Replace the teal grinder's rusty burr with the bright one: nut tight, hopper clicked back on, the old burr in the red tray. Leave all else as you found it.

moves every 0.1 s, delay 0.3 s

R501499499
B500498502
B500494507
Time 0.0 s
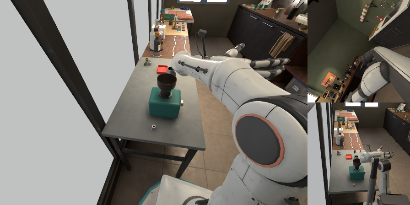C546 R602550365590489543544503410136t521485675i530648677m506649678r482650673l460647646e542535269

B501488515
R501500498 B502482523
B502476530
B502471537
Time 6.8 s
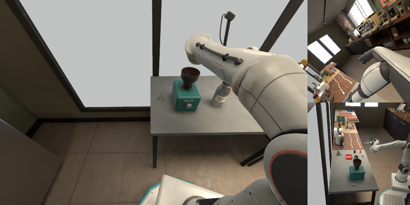C546 R611554352585534539544494410136t521484675i534648677m509649678r486557594l470555585e544532255

R487509486486480525500
R481508490487477523500
R477507495489474522500
R474506499491472520500
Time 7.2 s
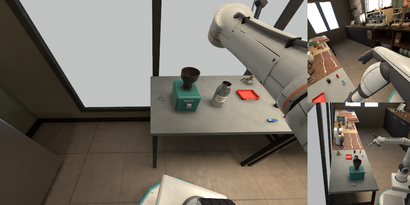C546 R608560343555573542565495424136t521484675i534648677m509649678r486557594l470555585e544532239

R471505503493470517500
R469504508495469515500
R468502511497467513500
R469501515499467511500
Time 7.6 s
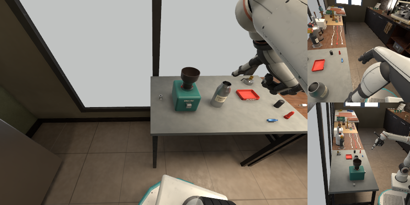C546 R596565342513590542589508455136t521484675i534648677m509649678r486557594l470555585e542534229

R470501518501467510500
R471502523502467508500
R473502527504466507500
R476502532507466506500
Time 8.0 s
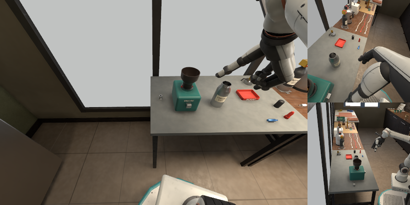C546 R580566347477591535597524501136t521484675i534648677m509649678r486557594l470555585e539535225

R481504536510467506500
R488506542513469504500
R496508546516471503500
R505510548518475502500
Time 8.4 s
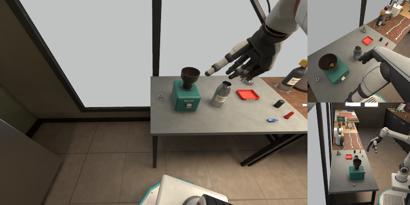C546 R567566359455586521581530551136t521484675i534648677m509649678r486557594l470555585e539534230

R514511545519482501500
R517510537517488500500
R516508527513494500500
R513507518509497500500
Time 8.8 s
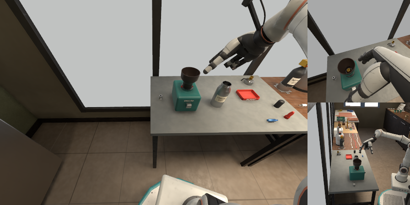C546 R566569378445581517551516585136t521484675i534648677m509649678r486557594l470555585e543532244

R509505511506499500500
R504503505
hold
hold
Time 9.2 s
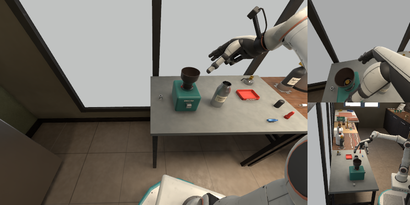C546 R572571390443579524541502591136t521484675i534648677m509649678r486557594l470555585e548532253

hold
hold
hold
R500500498
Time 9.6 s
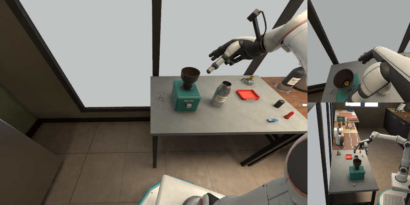C546 R573572391443578526541500591136t521484675i534648677m509649678r486557594l470555585e548532253

R499499498
hold
R500499499
hold
Ri500498501
R498503502t500505501i500492501m500495500
